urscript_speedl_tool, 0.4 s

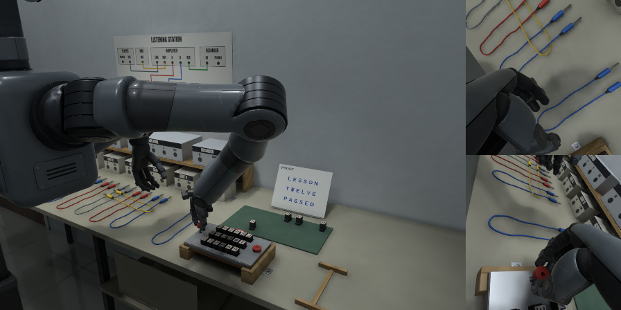R -107 521 913, 0 100 0, -41 0 91, 17, tips 16 30 123, 25 63 125, 6 64 124, -14 43 57. L -257 431 1047, 61 70 -36, 60 -71 -36, 46, tips 17 -16 124, 26 -79 125, 6 -78 124, -15 -79 121. Base. Camera 607, 0 31 95, 100 1 0

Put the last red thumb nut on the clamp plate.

speedl(in_tool([0.005, -0.003, 0.028, 0.00, 0.00, 0.01]), a=5) # right
rq_move(248) # right
set_thumb([0.000, 0.000, 0.000]) # right
set_index([0.000, 0.000, 0.000]) # right
set_middle([0.000, 0.000, 0.000]) # right
set_ring([0.000, 0.000, 0.000]) # right
speedl(in_tool([0.000, 0.000, 0.000, 0.00, 0.00, 0.00]), a=5) # left
rq_move(131) # left
set_thumb([0.000, 0.000, 0.000]) # left
set_index([0.000, 0.000, 0.000]) # left
set_middle([0.000, 0.000, 0.000]) # left
set_ring([0.000, 0.000, 0.000]) # left
set_base([0.000, 0.000, 0.000])
